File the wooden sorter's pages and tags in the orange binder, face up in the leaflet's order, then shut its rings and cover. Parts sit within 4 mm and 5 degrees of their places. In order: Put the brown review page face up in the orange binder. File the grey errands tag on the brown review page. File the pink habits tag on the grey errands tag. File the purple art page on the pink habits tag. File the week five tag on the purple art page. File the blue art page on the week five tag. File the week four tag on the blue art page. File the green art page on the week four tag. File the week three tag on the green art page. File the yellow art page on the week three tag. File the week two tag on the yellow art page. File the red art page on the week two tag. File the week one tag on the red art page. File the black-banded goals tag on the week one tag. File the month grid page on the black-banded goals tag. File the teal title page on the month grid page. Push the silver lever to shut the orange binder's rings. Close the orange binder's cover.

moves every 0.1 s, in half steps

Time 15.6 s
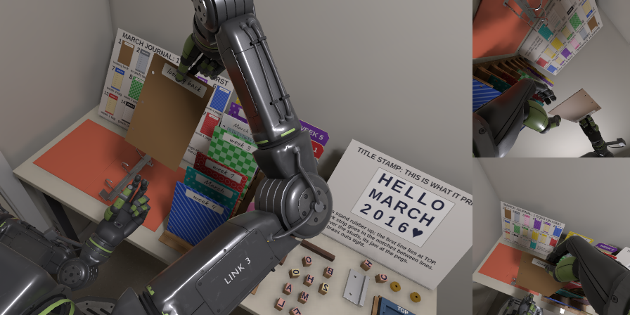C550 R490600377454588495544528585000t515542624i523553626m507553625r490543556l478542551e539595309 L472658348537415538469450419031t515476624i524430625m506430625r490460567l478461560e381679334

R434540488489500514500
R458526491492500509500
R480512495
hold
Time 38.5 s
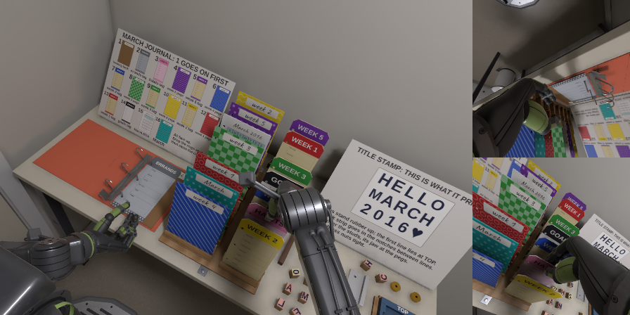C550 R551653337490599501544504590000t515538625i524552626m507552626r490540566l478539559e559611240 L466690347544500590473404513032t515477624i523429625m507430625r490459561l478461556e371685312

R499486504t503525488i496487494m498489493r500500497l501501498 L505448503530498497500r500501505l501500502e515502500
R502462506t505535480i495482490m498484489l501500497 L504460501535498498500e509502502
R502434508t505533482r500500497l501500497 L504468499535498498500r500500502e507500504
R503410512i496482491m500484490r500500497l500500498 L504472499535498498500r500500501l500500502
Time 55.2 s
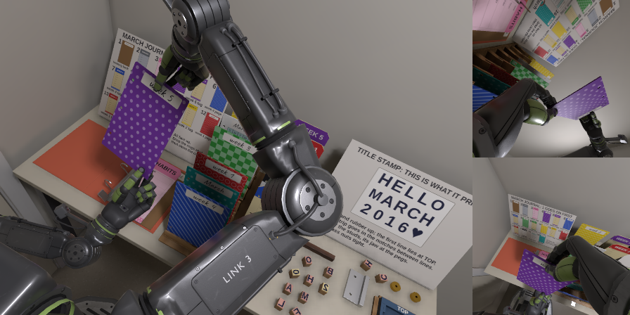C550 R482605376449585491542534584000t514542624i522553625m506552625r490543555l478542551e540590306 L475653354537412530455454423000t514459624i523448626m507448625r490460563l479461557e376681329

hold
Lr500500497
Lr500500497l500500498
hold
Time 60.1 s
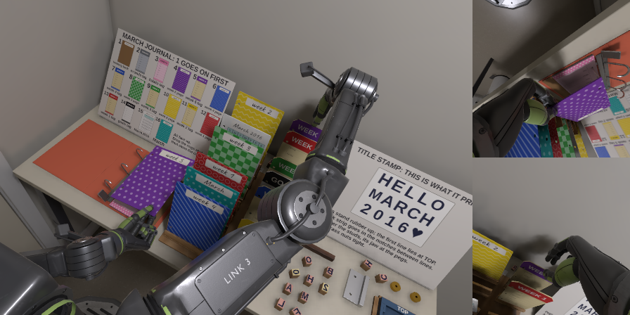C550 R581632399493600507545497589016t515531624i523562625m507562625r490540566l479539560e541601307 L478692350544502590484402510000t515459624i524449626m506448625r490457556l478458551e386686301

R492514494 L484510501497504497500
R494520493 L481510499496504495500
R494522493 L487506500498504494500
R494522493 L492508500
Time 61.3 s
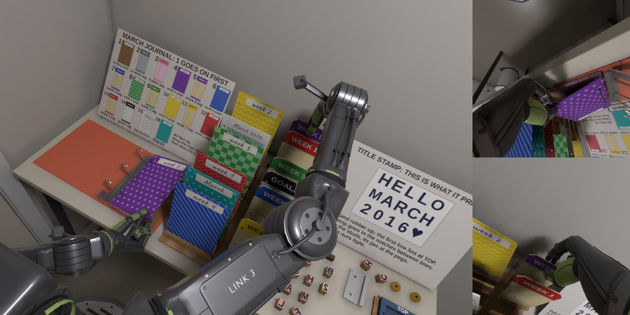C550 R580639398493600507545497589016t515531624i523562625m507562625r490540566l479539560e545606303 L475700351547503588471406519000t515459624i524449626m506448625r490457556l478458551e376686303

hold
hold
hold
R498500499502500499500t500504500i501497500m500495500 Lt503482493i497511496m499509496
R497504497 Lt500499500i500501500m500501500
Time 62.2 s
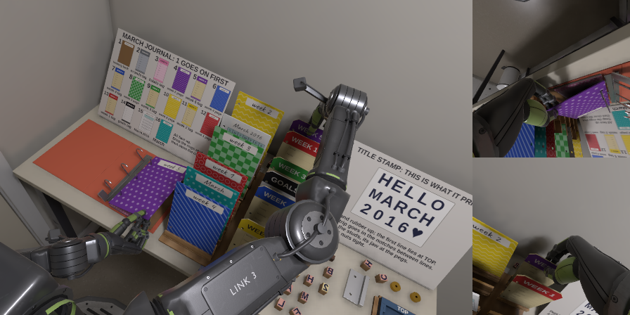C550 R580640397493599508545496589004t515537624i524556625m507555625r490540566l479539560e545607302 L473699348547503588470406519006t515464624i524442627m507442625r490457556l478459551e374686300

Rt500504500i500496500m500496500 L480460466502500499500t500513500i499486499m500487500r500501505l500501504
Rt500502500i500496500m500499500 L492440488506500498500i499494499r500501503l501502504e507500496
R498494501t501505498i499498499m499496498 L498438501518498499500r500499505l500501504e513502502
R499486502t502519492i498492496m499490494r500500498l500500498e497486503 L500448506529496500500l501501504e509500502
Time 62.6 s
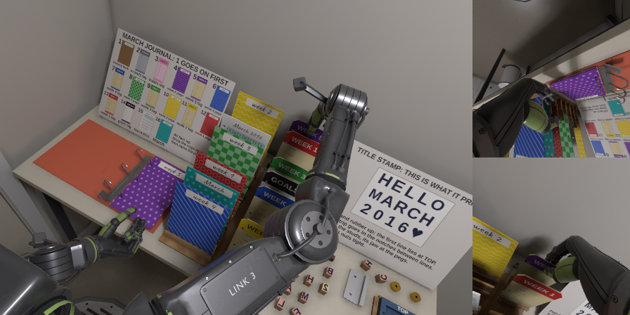C550 R580640397494599508545496589000t515538625i524553625m507553626r490540566l479539560e545607303 L471690343548499588469406516032t515477624i524430625m507430625r490459561l478461555e373686297

R498460501502500499500t504532483i496487493m498484490r500500497 L499460504535496498500l500499503e504500501
R498434499506500498500t505534481i496485492m498483489l501500497 L499468502537496498500r500500502l500500502e499500502
R494414493509500495500r500500497 L499472502537496498500l500500501
R492398488512502492500t505532483i499483492r500500497l501500498 L499472504537496498500r500501501
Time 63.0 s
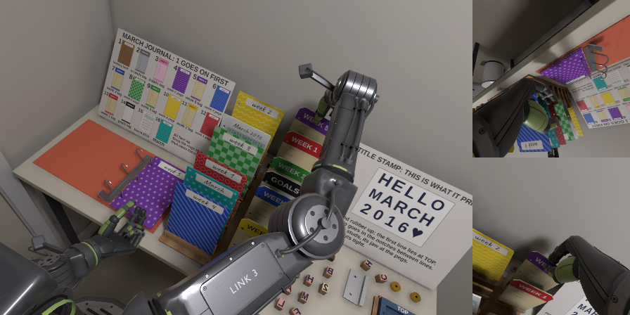C550 R580628397495599511545492589000t515542623i518554624m506551624r490540563l479539557e546601302 L471680345544473585468406487032t515477624i524430625m507430625r490459565l478461559e373686298

R491392482516500491500t504531483l500500498 L499472504537496498500r500501501
R490394480519500492500i502482491m499485491r500500497l500500498 L497472505535496498500
R490396480519500492500 L499472504535498500500
R488396479519500492500t503531483r500501497l500501498e512468471 L500472506537498500500
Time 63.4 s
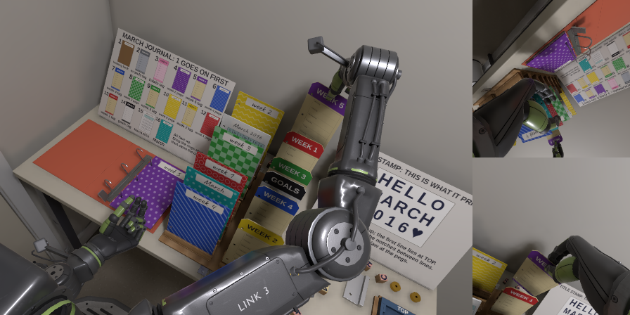C550 R579608394501597523544479587000t516542623i521553625m506550624r490540560l479540555e550595294 L471674345542453577467413464032t515477624i524430625m507430625r490460566l478461560e373686301

R481396478519500492500t501532482i497484492l500501498e510466470 L498472507537496498500
R470402477515500494500i496486493r500501498l500501498e505468476 L498470507535496498500
R445426476506500500500 L500470506535496498500
R420456477496498507500t500532483r500501498l500501498 L498472507537496498500
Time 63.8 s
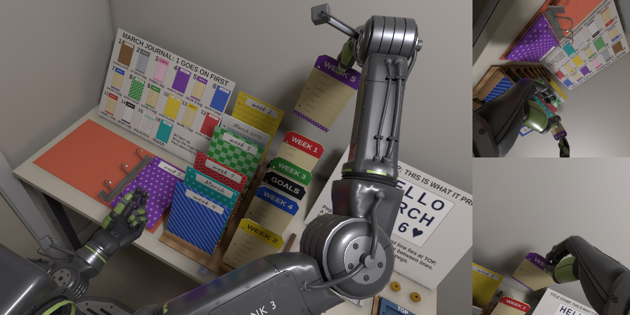C550 R572585389505594534543467584000t517541623i526552624m505551624r490541557l479541552e551588288 L472666346539430560468428438032t515477624i524430625m507430625r490460566l478461560e375686306

R405486480486498510500 L498472507537496498500
R397504482483498513500i494487494r499501499 L498472509535496498500e508494541
R397512482482498516500 L498476507527498498500
R399514482480498516500 L499482504518498499500
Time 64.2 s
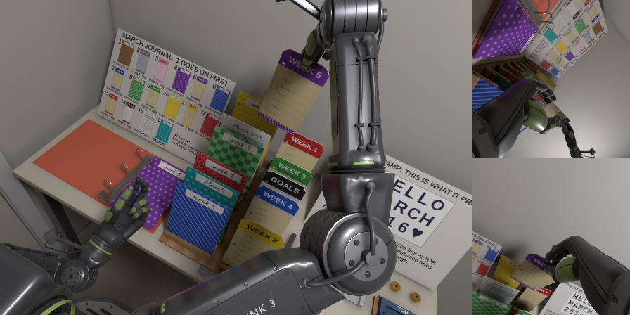C550 R553585386497597525544479587000t516541623i526552624m505551625r490542556l478542551e550586289 L472660348537418543468445423032t515477624i524430625m507430625r490460566l478461560e376685314

R399514482479498514500 L500490500511500501500
R399514482479498514500e483486520 L498494499504500501500
R399514482482498516500
R397514482482498516500t500532482i495485493r500501500
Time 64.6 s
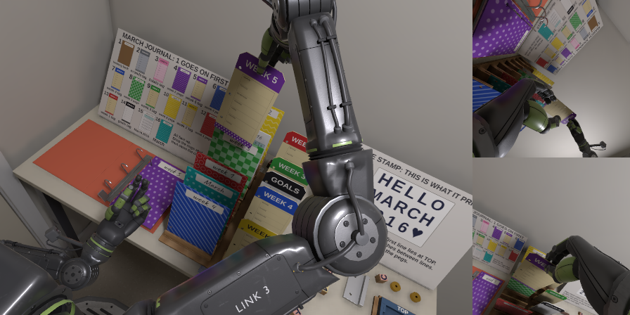C550 R529589381484598509545499589000t516541623i525552624m505551625r490542556l478542551e547583294 L472659348537415538469450419032t515477624i524430625m507430625r490460566l478461560e376685316

R399520483480498516500
R401526483479498514500
R404532484481500514500i492489494m499483490
R404538484483500513500
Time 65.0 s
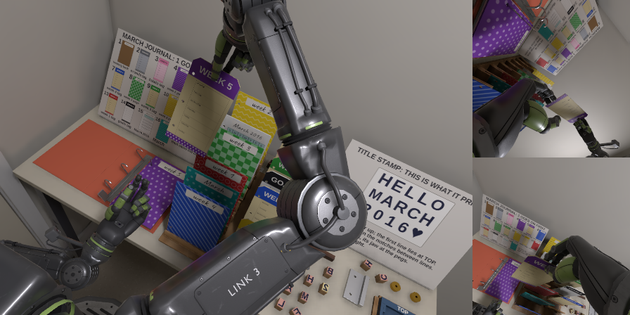C550 R507595378473596495543517589000t515541623i527551624m506552625r490543556l478542551e542584301 L472659348537415538469450419032t515477624i524430625m507430625r490460566l478461560e376685315

R405542482483498513500e481510528
R411540482483498513500i497484493m498484491e481510526
R432532487487498512500e482508524
R454520491492498509500e490512515
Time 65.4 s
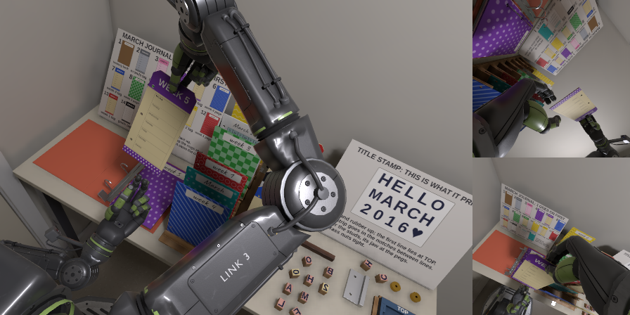C550 R490604375465592484540530587000t515541623i524552625m507552625r490543556l478542551e538586306 L472659348537415538469450419032t515477624i524430625m507430625r490460566l478461560e376685315

R477508494
R493500498498500501500i494487493m498483489
hold
hold
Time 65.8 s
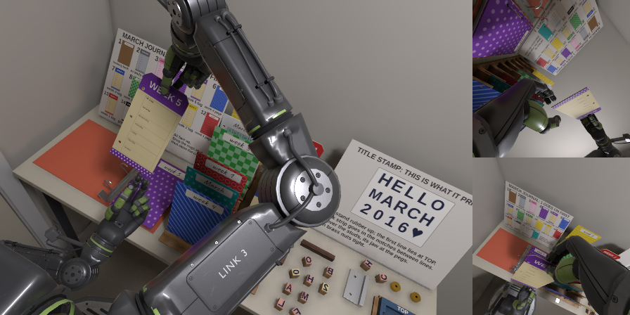C550 R486606374462591482539533586000t514541623i524552624m506552625r490543556l478542551e538586308 L472659348537415538469450419032t515477624i524430625m507430625r490460566l478461560e376685315

R498498499
hold
L504498507502500499500t500496500i500505500m500505500
L515498523505500496500
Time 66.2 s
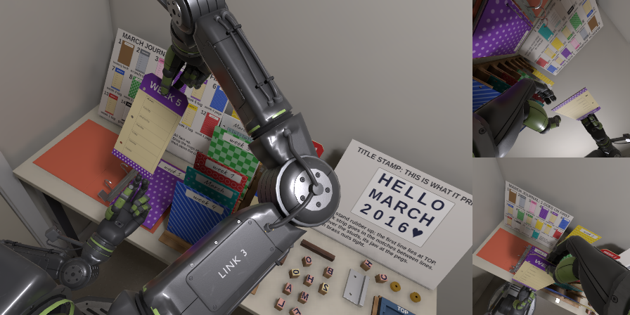C550 R486606374462591482539533586000t514541623i523552624m505552625r490543556l478542551e538587308 L472659348537415538469451419030t515476624i524431625m507430625r490460566l478461560e377685316

L521488529507498496500t500496500m500505500
L517474524508498498500t500496500i500505500m500505500
L511470516506498498500i500505500m500505500
L506476507t500497500i500505500m500505500
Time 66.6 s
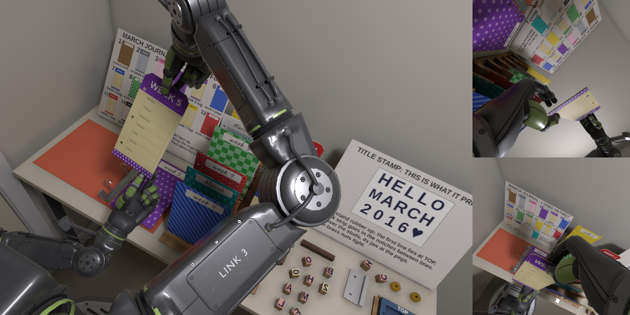C550 R486606375462591482539533586000t514541623i523552624m505552625r490543556l478542551e538587308 L476655354535412534469455416018t515471624i524438625m507437625r490460566l478461560e382684319

L502484501t500497500i500505500m500505500
L500492500t500496500i500505500m500505500
Lt500496500i500505500m500505500
L498498501t500496500i500505500m500505500
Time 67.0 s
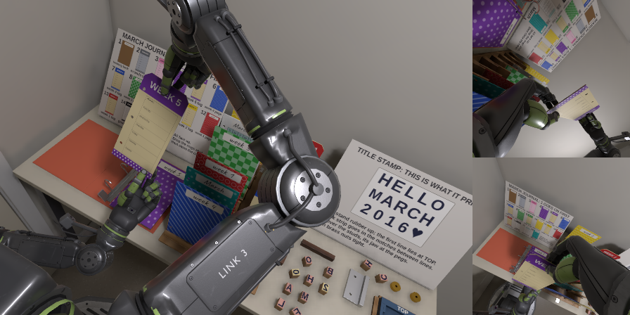C550 R486606374462591482539533586000t514541623i523552624m505552625r490543556l478542551e538586308 L477653354534412534468456416009t515467624i524444625m507443625r490460566l478461560e382684320

Rt503531483i496485492 Lt500496500i500505500m500505500
Lt500496500i500505500m500505500
Lt500496500
Lt500499500i500502500m500501500
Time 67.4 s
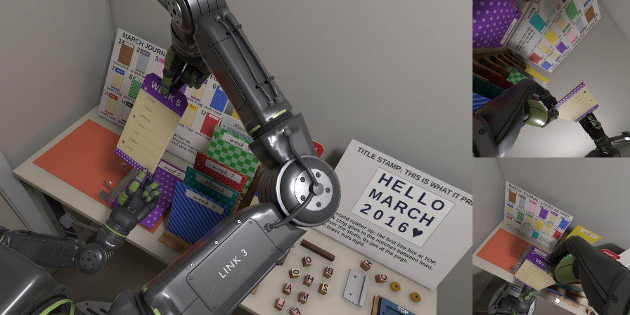C550 R486606374462591482539533586000t514541623i520553624m505551624r490543556l478542551e538586308 L477653354534412534469456416000t515464624i524448626m507449626r490460566l478461560e382684320

Lt501487495i498507496m499506496r500500499l501500499
Lt503474488i496514493m498512492r500500497l501500497
Lt505465481i495518490m498516490
Lr500500497
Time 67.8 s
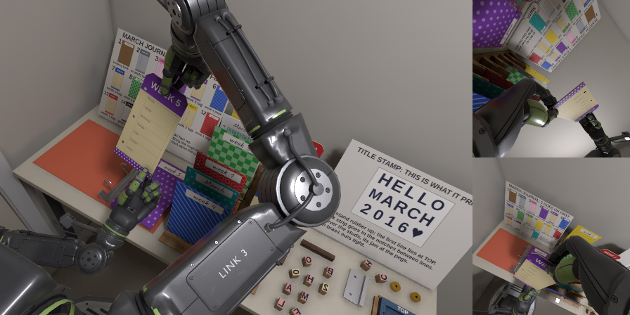C550 R486606374462591482539533586000t514541623i520553624m505551624r490543556l478542551e538587308 L477653354534412534468456416000t516461624i524449625m508451624r490460564l479461558e382684320

Rt502531483i500483492 Lt504466482i494519491r500500497l501500497
hold
Lr500500497
R497498497t500517493i501491496m500491495 L497500497r500500497l500500498
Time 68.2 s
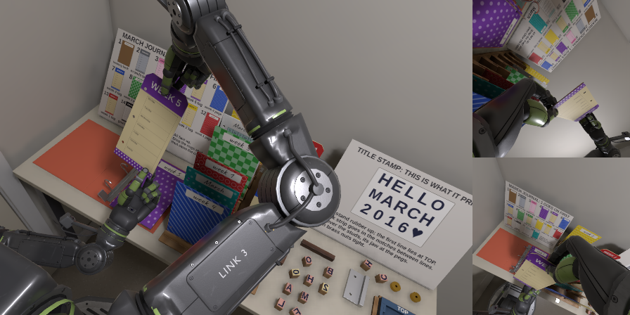C550 R486606374462591482539533586000t514541623i519552624m505551625r490543556l478542551e538587308 L477653354534412534468455416000t515461623i524450625m506451624r490460561l480461555e382684320

R497502497t501500500i501500500m500499500 L497502497
R494504495t500498500i500502500m500502500 L496504495
R494506495t500496500i499504500m500504500 L494506495i494518491r500499498l500499499
R499496498t500494500i499508501m500509500r500499502l500499501 L492512494
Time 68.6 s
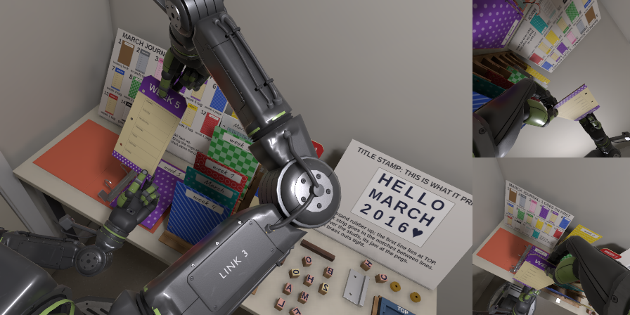C550 R485607374462591482539533586001t514538624i520555624m505554625r490543556l478542551e538587307 L477654354534412534469455416000t515461623i524450625m506451624r491460558l479461553e382684319

R507476502t501493500i502508501m500509500r500499504l501498505 L489524491498500501500
R521482492504500499500t501495501i503505501l500499504 L488530487490502501500r499499499l500499499
R537516469507502496500m501502500r500499506l501498504 L488532489478502502500
R548548449509502495500i502500500l500499504 L491530492470500505500e488504472
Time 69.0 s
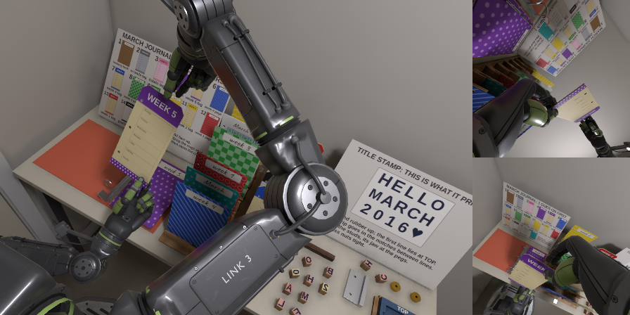C550 R489605373463591484539531586015t515532624i522562625m505562625r490542560l478540555e542588304 L475660352535415538468450419000t515461623i523450625m506451624r490459557l479459552e379685316

R547564440512502497500r500499505l501499504 L494526493468500505500r500498499l500499499e490504472
R545570439511500495500i501500500r500500502 L496524495466500506500e490504467
R541572440511500495500r500500502 L494522495466500506500
R540574443511502495500 L491522496466500506500
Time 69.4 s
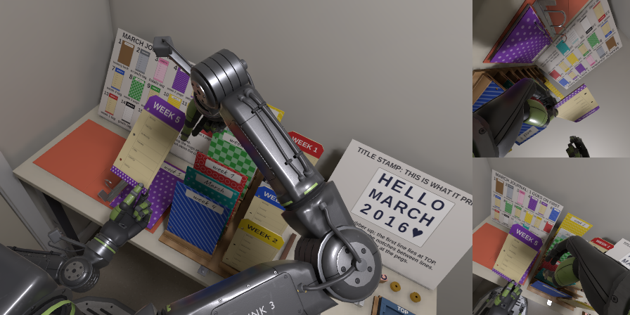C550 R501622359467594493542521588016t515531624i523562625m506562625r490541565l479539559e554598287 L474667352539431560472428436000t515461623i523450625m506451624r490457556l478458551e377686309

R541574442511502495500 L491522498466502506500
R540574443509502495500l500500501e528532404 L494522500466500506500
R536578446509502495500 L493522498466500506500
R526566459507500496500 L493522498466500506500
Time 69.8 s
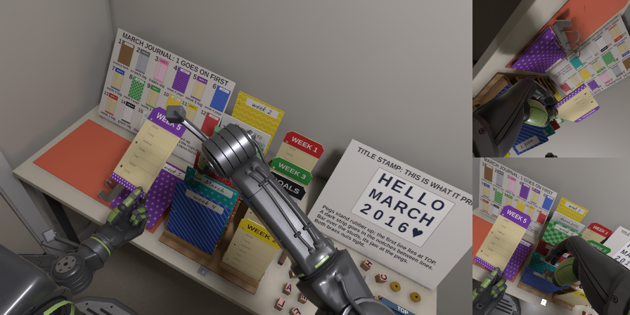C550 R510639347471596501544513589016t515531624i524562625m506562625r490541566l479539560e560607266 L473674352543450576475413457000t515461623i523450625m506451624r490457556l478458551e376686302

R510544478 L493522498468500505500
R500522494 L492522500468500505500e505498488
R498510501 L492524502466500506500
R499504502 L494522502466500506500
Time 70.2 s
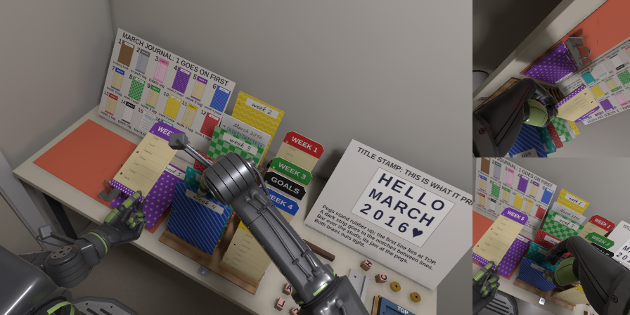C550 R511646344471596502544511589016t515531624i524562625m506562625r490541566l479539560e561609261 L471680353544473585480404480000t515461623i523450625m506451624r490457556l478458551e377686298

L494522500466502506500
R499498498 L494526500468502505500
L496538499468500505500
L496540499476500503500
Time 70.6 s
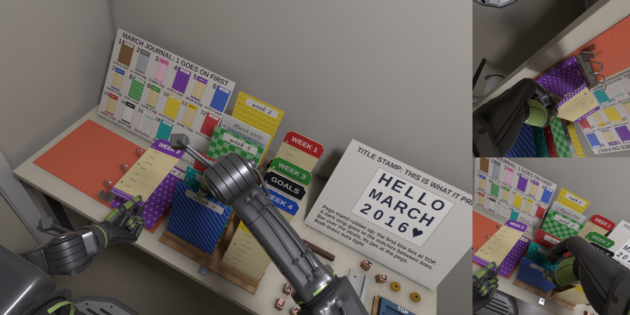C550 R512646345471596502544511589016t515531624i524562625m506562625r490541566l479539560e561610261 L471686353546494589484401502000t515461623i523450625m506451624r490457556l478458551e379686297

L496532499488500501500
L496520501
L498510501
L498504499500500500500
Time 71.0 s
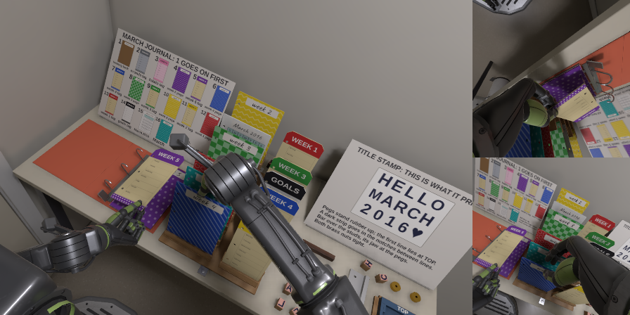C550 R512646345471596502544511589016t515531624i524562625m506562625r490541566l479539560e561610261 L471693353546502589485402510000t515461623i523450625m506451624r490457556l478458551e379686296

hold
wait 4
L498496501
hold
L498498501
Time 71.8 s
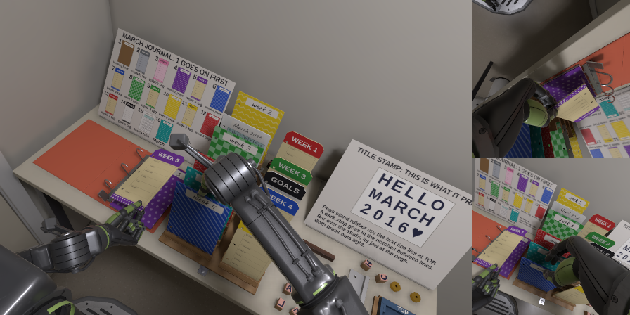C550 R512646345471596502544511589016t515531624i524562625m506562625r490541566l479539560e561610261 L471693353546503589485402510000t515461623i523450625m506451624r490457556l478458551e379686296

hold
hold
R497508497 L494506502501500504500e496500507
R497518497 L490512503504498505500e494500508
R497522497 L490512503504498505500
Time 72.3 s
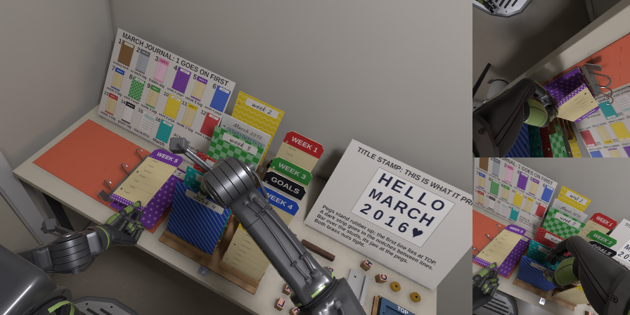C550 R512649344471596502544511589016t515531624i524562625m506562625r490541566l479539560e561610260 L470695353545502589488401509000t515461623i523450625m506451624r490457556l478458551e378686297

R494524495 L492510502502500506500
R494522495 L494510502501500504500
R494518495 L496512499
R497510497 L498512499
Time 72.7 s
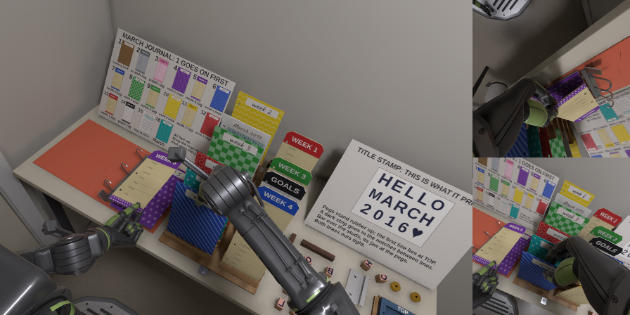C550 R511654344471596502544511589016t515531624i524562625m506562625r490541566l479539560e560612260 L469698354545503589490401508000t515461623i523450625m506451624r490457556l478458551e377686297

L498510499t504467483m498514492
L496508501498500494500
L496504501495500489500
Rm500501501 L496500501493500483500
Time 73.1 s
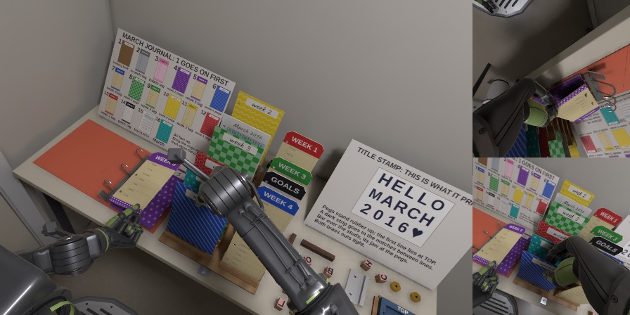C550 R511654343472596502544511589015t515531624i524562625m506561625r490541566l479539560e560612259 L469700354545503589485402511000t515461623i523450625m507451625r490457556l478458551e376686297

L497498503492500481500
L497498503495500489500
hold
hold
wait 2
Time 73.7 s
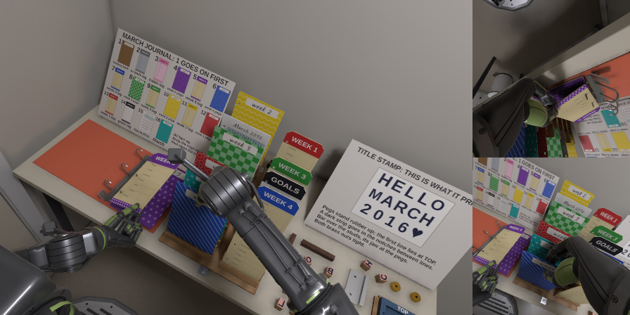C550 R511654343472596502544511589016t515531624i524562625m506562626r490541566l479539560e560612259 L468700354545503589478403514000t515461623i523450625m507451625r490457556l478458551e374686297

hold
R499500502
L498498501499500498500
Rm500501500
hold
Rm500502500
R498502501t500506500i500495500m500495500 Lt501482493i498509496m498508496
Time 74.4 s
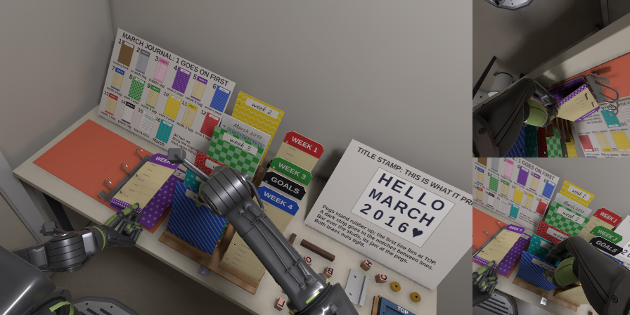C550 R512654344472596502544511589015t515531624i524562625m506561625r490541566l479539560e560612259 L468700354545503589478404514000t515461623i523450625m507451625r490457556l478458551e373685297

R498504499502500499500 L498500499t499500500i500501500m500501500
R498506499i500494500m500495500 L497500497t500502500i500498500m500498500
Rt500505500i500494500m500495500 L496498495t500504500i500496500m501496500
Rt500505500i500494500m500495500 L488494481t500509499i500487499m501486499r500501502l500501501
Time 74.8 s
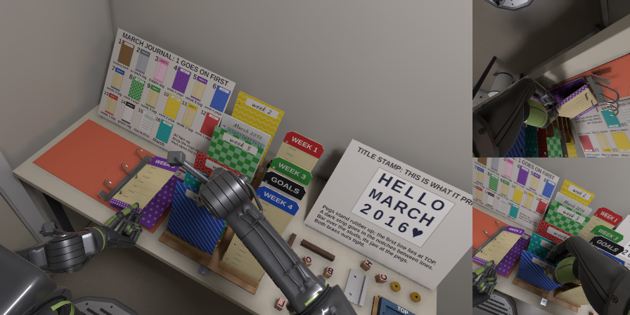C550 R512655343472596503544510589004t515537625i524556626m506556625r490541566l479539560e560613259 L468700354545503589478404514000t515464624i524449626m507449625r490457556l478458551e373685297

Rt500505500i500495500m500495500 L477488457t500517500i500481499m500480500r500503503l501503503
Rt501507497i499496498m500497498 L476472455t500511500i500484500m499484500r500502506l501502505
Rt502521491i497490495m499491494r500500498l500501498 L487448477504500499500t500505501i500492501m499492501r500501504e499498488
R498496501t504533482i496484491m498486490r500500497l501500497 L499438496512500499500l500500502e511502501
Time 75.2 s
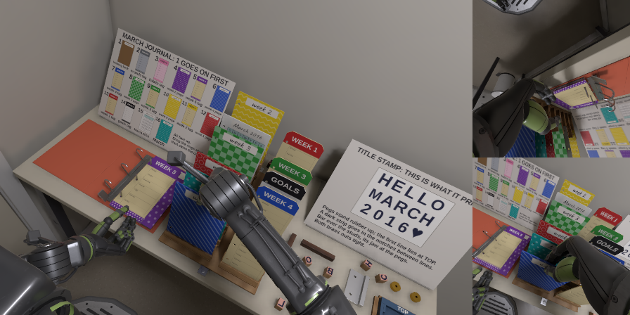C550 R512655343472596503544510589000t515540624i524552625m507553625r490541566l479539560e560613259 L465694346545502589477403513033t515477624i524430625m507430625r490460561l479461555e370685292

R499492502t505535480i496482491m498484490l501501497 L503442503523498500500r500499504l500500503e511502501
R499476504r500500497l501501497 L505454503530498497500
R500452506r500500497 L507464502534498496500r500500502l500500503
R503430510t505533481i497481491l500500498 L505470503536498496500r500500502
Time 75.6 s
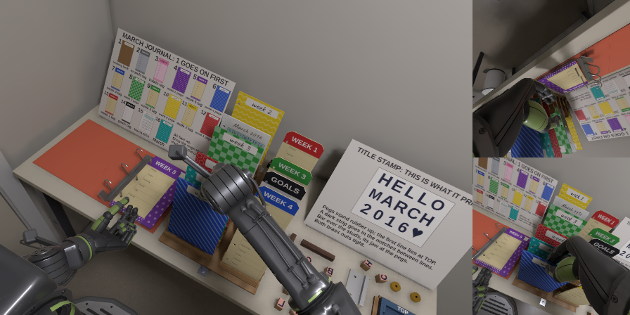C550 R512650344472596503544510589000t514542623i521553625m507552624r490541562l479540556e561611260 L466683347544483588476403493032t515477625i524430626m507429625r490459565l478461558e371685292

R504412513m498484491r500500497l500500498 L504472501536498496500r500501501
R504406515 L504474501534498496500l501500501
R501404518498502501500i495482491r500501497l500501498 L507472502534500496500r500501501
R489410528495500504500e490458551 L507472504535500498500
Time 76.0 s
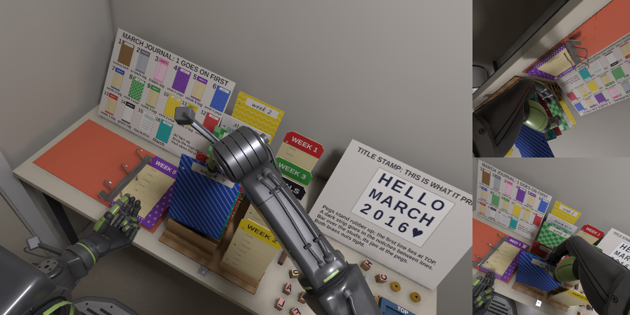C550 R513630347471596503545510589000t515542623i525551625m506553625r490541559l479540553e560605265 L468676347543458580473409467032t515477625i524430626m507429625r490460566l479461559e371685294

R470420540490500509500 L505472503535498498500
R452434551487500514500i494484492m498483489r500501498l500501498 L505472503534500496500
R438450558486500517500 L506472505534500496500
R432462559485500519500 L506472505534498496500e509504539
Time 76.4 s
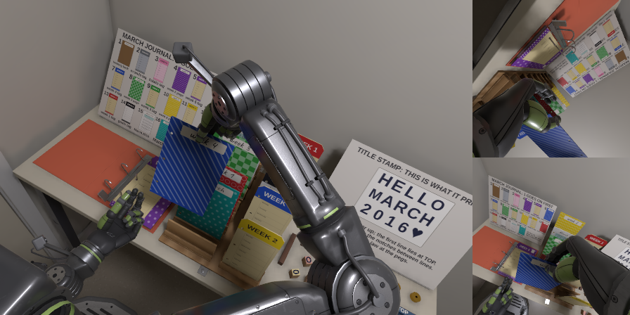C550 R504616358462592495542522588000t515542623i525551625m507553625r490542557l478541551e555597283 L470669347541438567471422445032t515477625i524430626m507429625r490460566l479461560e372685299

R430466560483500520500 L505472503534498496500e512504540
R430466560483500520500 L506470505536500496500
R430466560485498519500 L507470502536500496500
R438472551488500516500 L505472503530498497500
